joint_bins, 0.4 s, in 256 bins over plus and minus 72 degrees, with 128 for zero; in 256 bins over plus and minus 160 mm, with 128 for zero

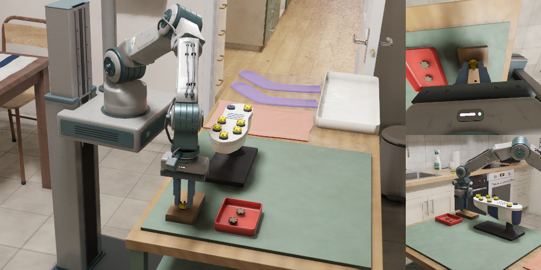R joints 31 54 -34 74 31 61 -165, 465 -478 935, 0 -1 -100, -99 -11 0, 21. Torso joints 548. Base. Camera 940 -1707 1712, -30 86 -41, 94 35 4

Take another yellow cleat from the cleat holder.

134 106 149 134 102 133 127 0 128 128 128 128
